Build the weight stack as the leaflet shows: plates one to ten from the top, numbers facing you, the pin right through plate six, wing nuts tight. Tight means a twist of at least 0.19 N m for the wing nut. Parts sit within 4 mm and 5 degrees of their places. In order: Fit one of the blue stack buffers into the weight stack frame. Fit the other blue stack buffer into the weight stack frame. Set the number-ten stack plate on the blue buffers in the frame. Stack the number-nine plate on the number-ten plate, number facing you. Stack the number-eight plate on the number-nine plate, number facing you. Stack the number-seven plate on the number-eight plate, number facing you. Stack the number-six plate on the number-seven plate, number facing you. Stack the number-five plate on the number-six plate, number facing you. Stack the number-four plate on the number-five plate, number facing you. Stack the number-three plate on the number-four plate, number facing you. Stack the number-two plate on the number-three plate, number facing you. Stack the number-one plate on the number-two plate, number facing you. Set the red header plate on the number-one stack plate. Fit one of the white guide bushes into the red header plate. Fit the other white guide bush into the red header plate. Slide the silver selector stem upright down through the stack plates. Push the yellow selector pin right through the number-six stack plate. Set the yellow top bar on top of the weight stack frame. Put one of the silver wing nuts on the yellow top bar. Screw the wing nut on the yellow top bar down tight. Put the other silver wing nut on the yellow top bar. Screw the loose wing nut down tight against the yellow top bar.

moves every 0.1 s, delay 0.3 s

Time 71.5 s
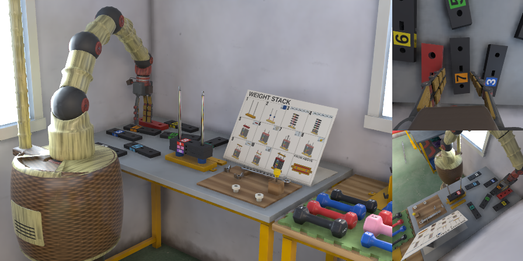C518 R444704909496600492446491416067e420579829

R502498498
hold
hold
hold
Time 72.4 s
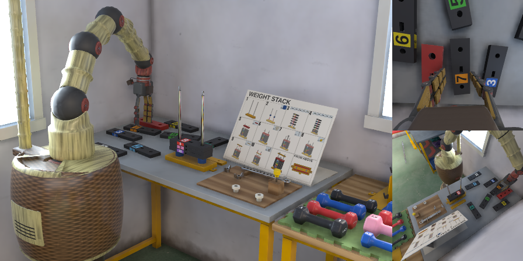C518 R444704909496600492446491416067e420579829

R499511498
hold
R500501498
hold
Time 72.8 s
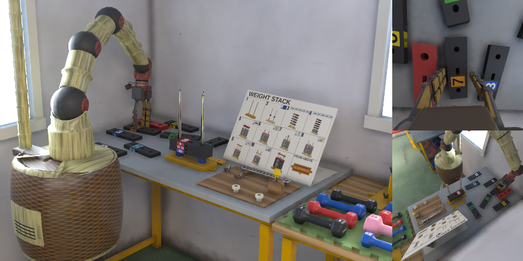C518 R442709906495600492447491416067e420579829

hold
R500498499500500500460
R500498499500500500460
R500498499500500500460
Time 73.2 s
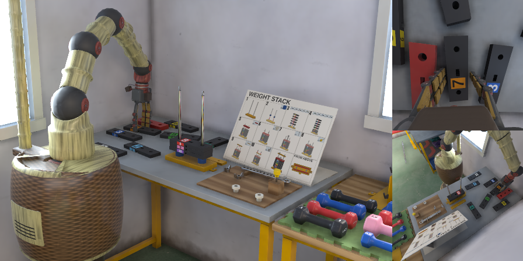C518 R442711906495600492447491416067e420580830

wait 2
R500498499500500500460
R500498499500500500460
R500498499500500500490
R500498499500500500490
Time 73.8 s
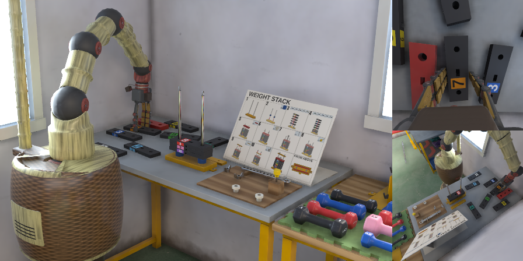C518 R442711906495600492447491416058e420581830

R500498499500500500490
R500496499
R500487499
R501475497
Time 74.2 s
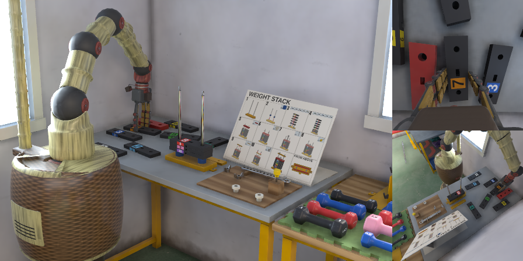C518 R442711906495600492447491416056e420581830

R506461491
R511450481
R518446469
R524446460
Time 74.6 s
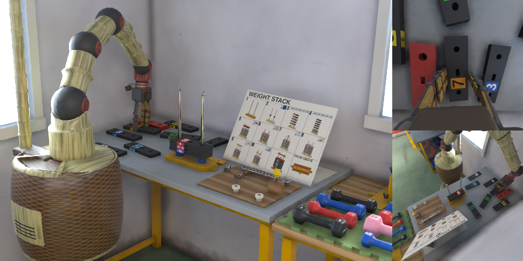C518 R442709906494600492447490416056e420579829

R527448455
R527449455
R526449455
R526448455
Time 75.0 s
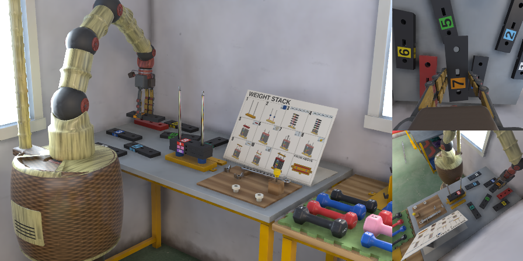C518 R448690895495600493447491416056e421565816

R527448455
R527448455
R528449455
R528450454499501499500
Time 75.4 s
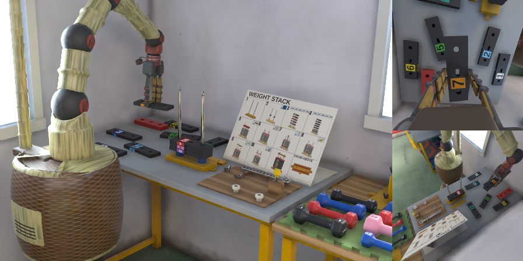C518 R459672877494600493447491416056e421552799

R530451453
R531453452499501499500
R532454452
R532457451499502499500
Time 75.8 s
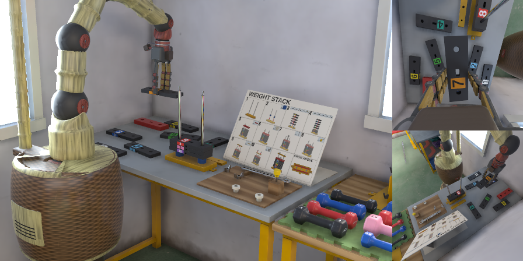C518 R469653859494600493446491416056e419543783

R533460449499503499500
R533465446499504500500
R531474441500506500500
R529483439500507499500
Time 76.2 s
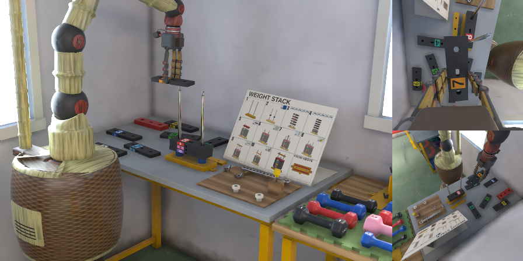C518 R481636840494600493445491417056e417538770

R524492443499507499500
R519499453498506499500
R512508471499504499500
R506513487499502499500
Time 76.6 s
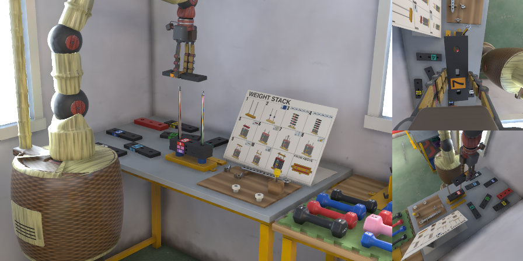C518 R493627817493600495439492421056e415535760

R501509497
hold
R499495500
hold
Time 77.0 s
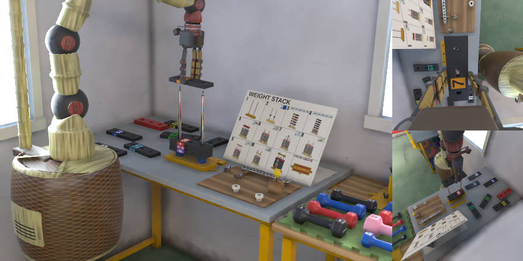C518 R499631804493600495434491425056e415535757

hold
hold
R498495500
hold
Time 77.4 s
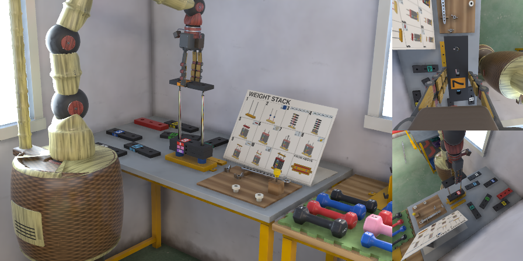C518 R499633804494600494434491426056e415535757

R498495500
hold
R499495500
hold
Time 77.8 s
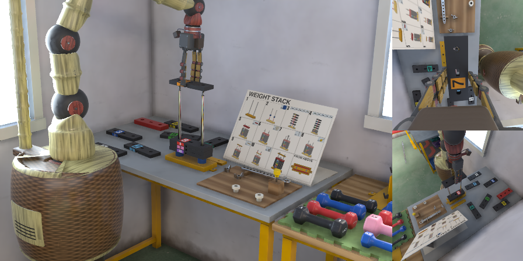C518 R499632804494600494434491426056e415535757

R499498499
R499502497499500499500
R499507497
R499510498
R499513500
R499516500
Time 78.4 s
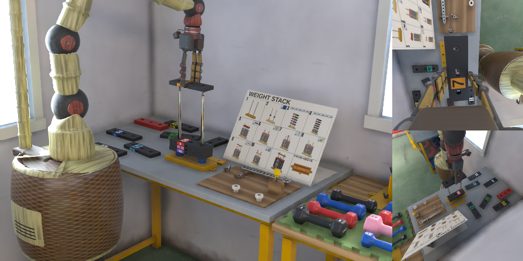C518 R499634804494600494434491426056e415535757

R499524500
R499538499
R499549499
R499554499
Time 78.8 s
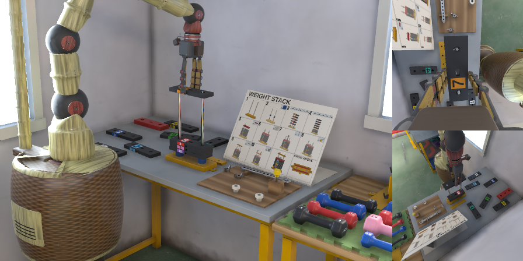C518 R499641803494600493434491426056e417536758

R499554500
R499554500
R499549500
R499542500
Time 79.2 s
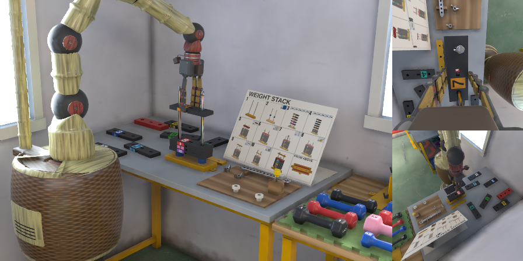C518 R499661803494600493434491426056e424540762

R499530499
R499518500500500500500
R499507499
hold
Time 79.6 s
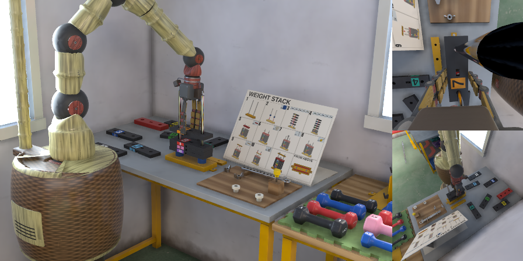C518 R499683803494600493433491426056e433546768

hold
R499497500
hold
R499500500500500500511
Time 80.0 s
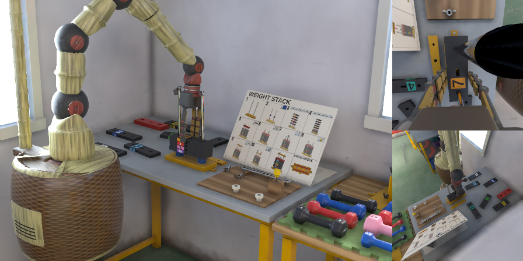C518 R499689803494600493433491426056e436548769

R499499500
hold
hold
hold
hold
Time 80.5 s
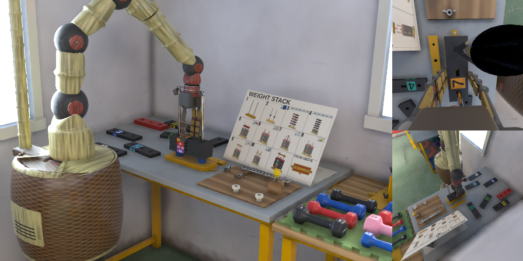C518 R499689803494600494433492426057e436548769

hold
hold
hold
R499487499
R501477501
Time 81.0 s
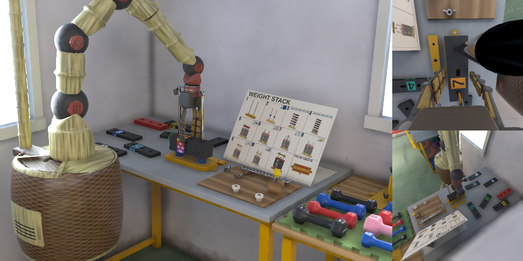C518 R499689803494600493433491426067e436548770

R509474511
R518482522
R528490533500499501500
R531497538500496501500
R522500536500488500500
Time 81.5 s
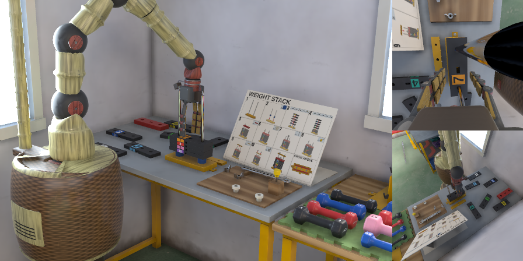C518 R500682805494600493433491426067e434547769

R510501532500479499500
R501501529501472499500
R498502530501467499500
R497504532501465499500
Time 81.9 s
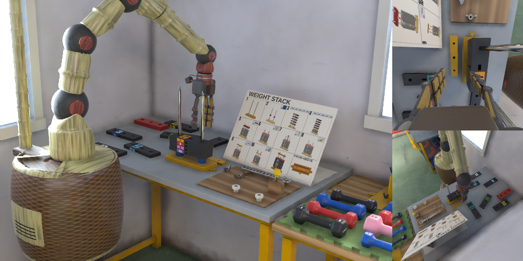C518 R511681819493599492439490421067e443552777

R496505536500465500500
R494505540500465500500
R492505544500465500500
R490505547501466500500
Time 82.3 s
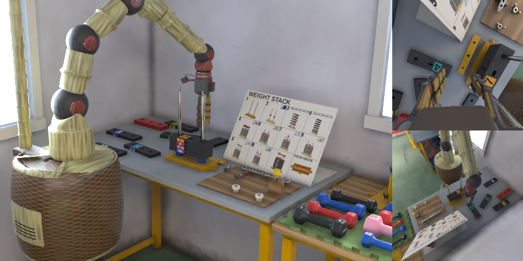C518 R512682832498600491478491403067e444555784

R488506550501466500500
R488506552501465499500
R488507552501465499500
R489506552501465500500
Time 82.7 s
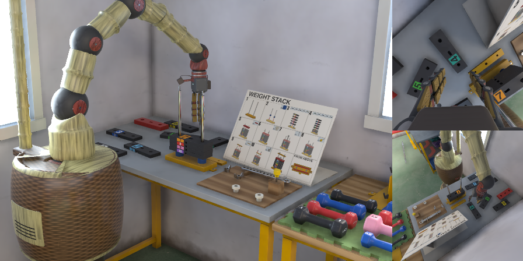C518 R509685849502600490527490404067e444560794

R489507551501466500500
R489506548501466500500
R489506545501465500500
R490506541501465500500
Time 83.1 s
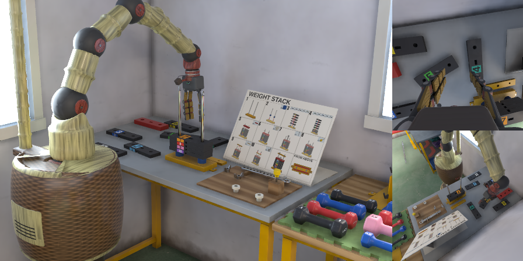C518 R505688871506600493569490429067e443566805

R491506538501465500500
R491506535500465500500
R492506533501465500500
R492506530501465500500
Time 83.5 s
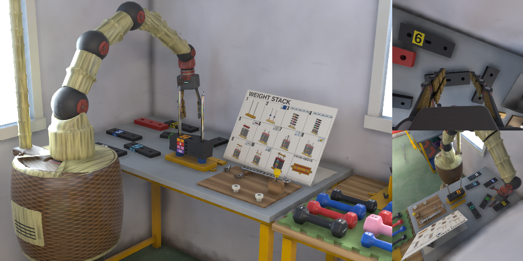C518 R501691890509600497595491470067e442573815

R492506527501465500500
R492506527501465500500
R493506526501466500500
R493507523501470500500
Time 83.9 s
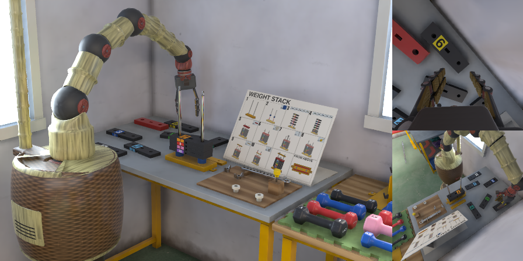C518 R497695905509600501598491519067e441580822

R494508518501476500500
R496512510501485499500
R499515504
R500511500500498500500
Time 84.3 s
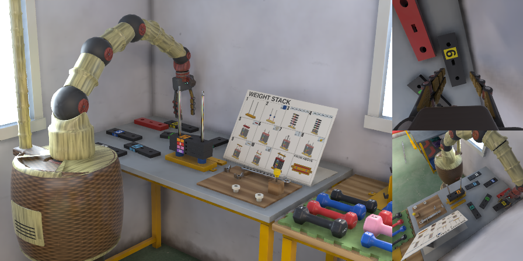C518 R494698916507600505579492561067e441587828

hold
R500497499501500500500
R500497498
hold
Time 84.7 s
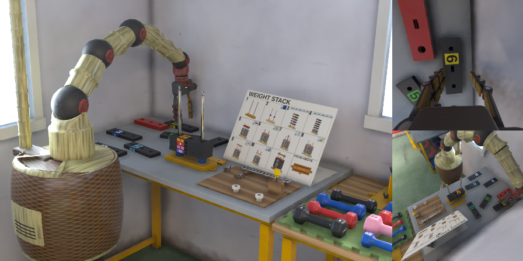C518 R493704919506600506569491572067e442591831

hold
hold
hold
R500498498
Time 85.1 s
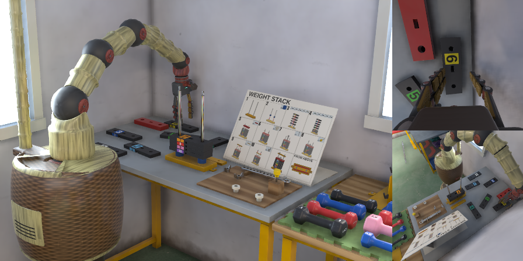C518 R493704919507600507569491572067e442591830

hold
R501498498
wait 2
R495501496
R492505493
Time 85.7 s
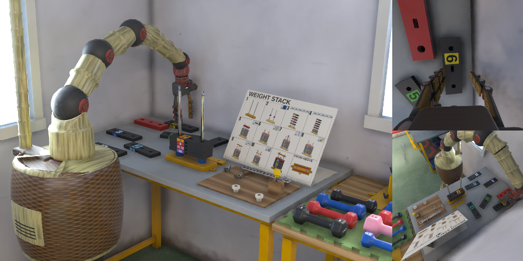C518 R494704919506600507569491571067e442591830

R491509493
R495512495
R498512498
R500511498
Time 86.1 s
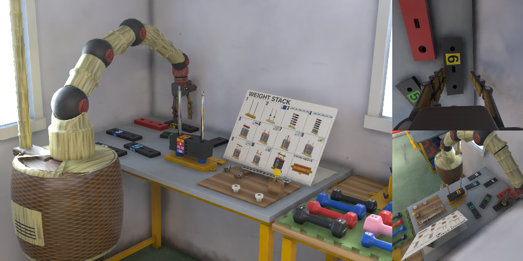C518 R492705918507600507569491571067e441590830

R500506498
R500501498
hold
hold
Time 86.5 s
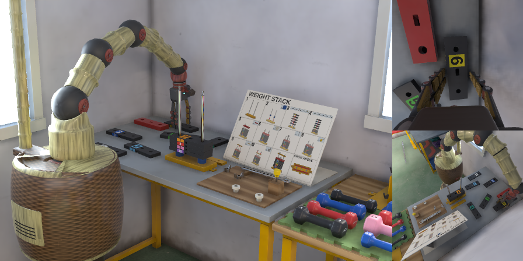C518 R491711917506600507569491571067e441592831

R500498499500500500460
R500499499500500500460
R500498499500500500460
hold
R500498498500500500460
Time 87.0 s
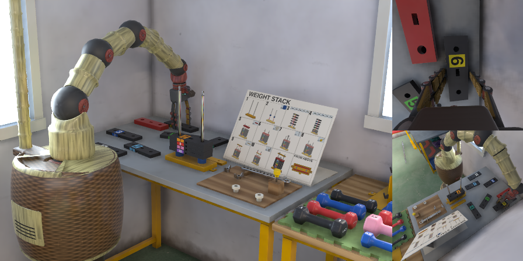C518 R491711917507600507569491571067e441592831

R500498498500500500460
R500498498500500500490
R500498498500500500490
R500498498500500500490
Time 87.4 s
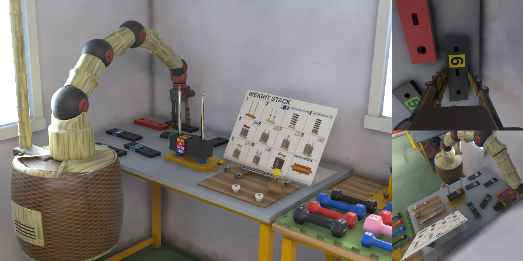C518 R491711917506600506569491571056e441592831

hold
R500497498
R500487498
R500476496
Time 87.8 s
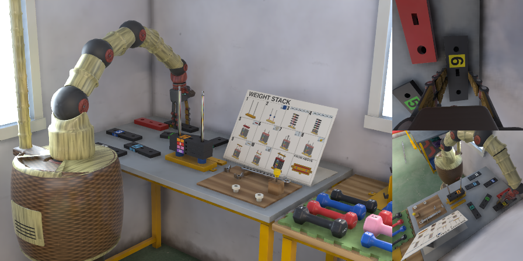C518 R491711917506600506569491572056e441592831

R502461488
R504452474
R506446459
R507447450
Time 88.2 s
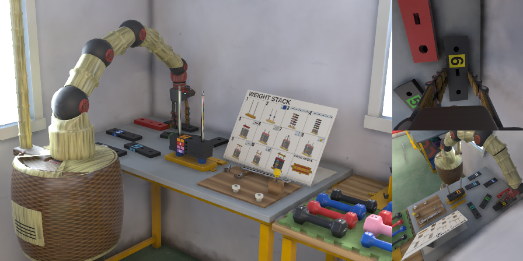C518 R491709916506600505569492572056e441590830

R508447448
R508450447
R508451447500499500500
R508450447
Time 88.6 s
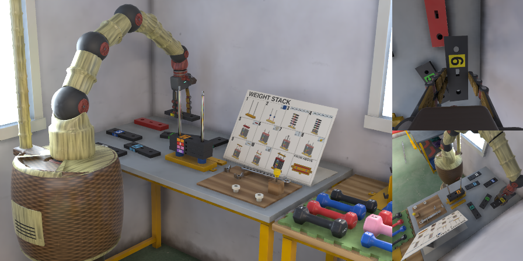C518 R493691902507600507569490572056e438573817

R508450446
R508450446
R508450447
R508449447
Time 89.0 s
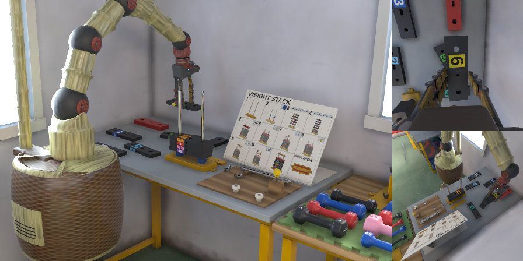C518 R495673881507600507568490572056e434557799

R508449447499499500500
R508449447
R507451446
R507453444500500500500
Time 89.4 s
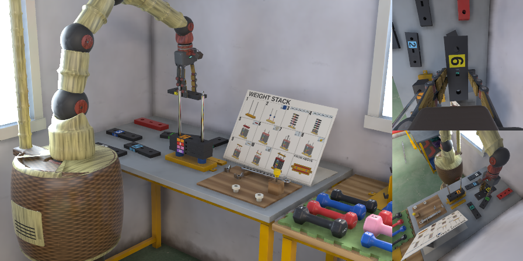C518 R498655859507600507568490572056e428545782

R506459440
R505465437
R503474434
R502480434
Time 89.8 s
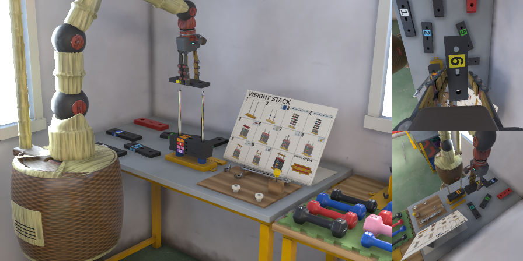C518 R501637837507600507567491573056e419538767

R501488441
R501496453
R501507472499500500500
R500513488
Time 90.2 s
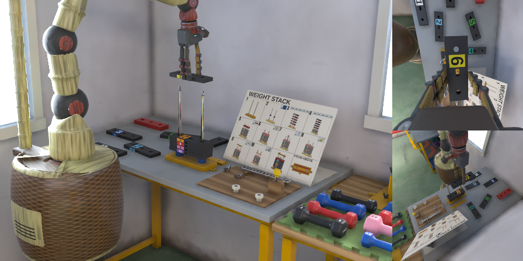C518 R502628811507600507567490573056e409534754

R500509498
R499501500
hold
hold
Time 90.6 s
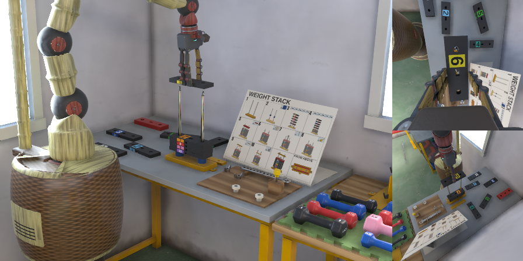C518 R502631798507600506567491573056e406534751

R499494499
hold
R499495500
R498495500
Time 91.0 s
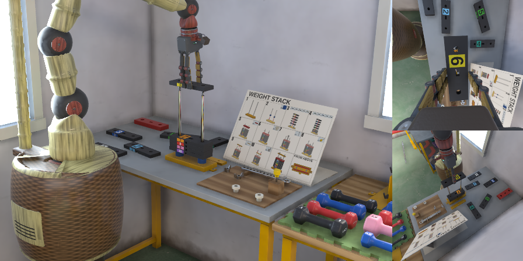C518 R502632798507600506567491573056e406534751

hold
hold
R499495500
hold
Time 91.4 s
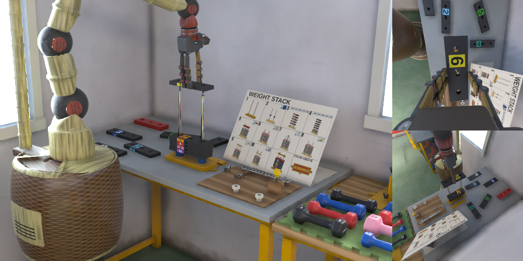C518 R502632798507600506567491573056e406534751

R499497501501499500500
R499502502
R498506502
R498509501
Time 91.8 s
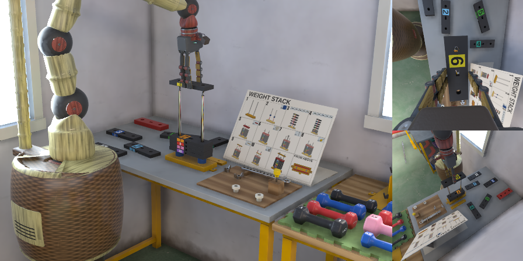C518 R502632799507600506567491574056e406534751

R499511500
R499513500
R499520500
R499532499
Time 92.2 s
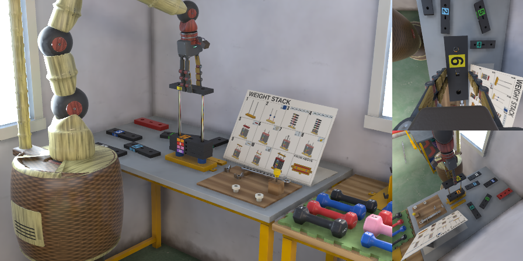C518 R502637799507600507567490574056e407534751

R499545499
R499551500
R499553500
R499553500
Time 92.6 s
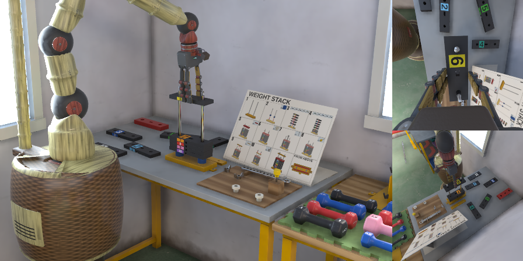C518 R502649799507600507567490574056e411535753

R499548500
R499540500
R499527500
R499516500
